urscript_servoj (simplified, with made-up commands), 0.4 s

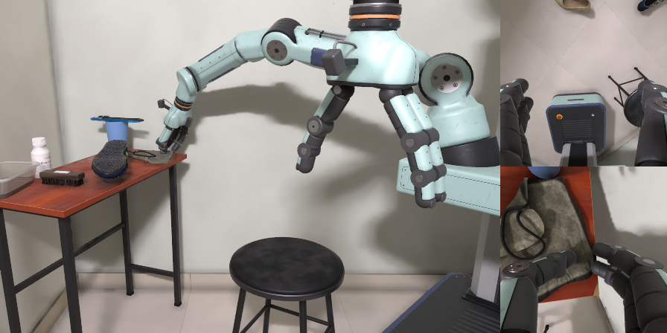R joints 58 55 -38 47 15 42 66, 274 -1056 621, 1 -50 -86, -94 -31 17, 22, tips 0 -22 175, 15 22 178, -15 22 178. L joints -44 57 -24 62 -23 87 92, 638 -89 802, 0 0 -100, 0 -100 0, 152, tips 0 92 177, 15 -91 178, -15 -91 178. Torso joints 279. Camera 1125 185 956, -69 -68 -26, -70 71 1
right: servoj([1.0142, 0.9567, -0.6716, 0.8178, 0.2544, 0.7252, 1.1516])
right: rq_move(218)
right: set_thumb([0.000, -0.022, 0.175])
right: set_index([0.015, 0.022, 0.178])
right: set_middle([-0.015, 0.022, 0.178])
left: servoj([-0.7592, 0.9878, -0.4172, 1.0890, -0.4045, 1.5201, 1.6028])
left: rq_move(0)
left: set_thumb([0.000, 0.092, 0.177])
left: set_index([0.015, -0.091, 0.178])
left: set_middle([-0.015, -0.091, 0.178])
set_torso([0.279])

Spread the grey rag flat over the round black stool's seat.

right: servoj([1.0138, 0.9689, -0.6802, 0.8110, 0.2480, 0.7289, 1.1589])
right: rq_move(235)
right: set_thumb([0.000, -0.017, 0.177])
right: set_index([0.015, 0.016, 0.178])
right: set_middle([-0.015, 0.016, 0.178])
left: servoj([-0.7598, 0.9898, -0.4174, 1.0851, -0.4058, 1.5235, 1.6022])
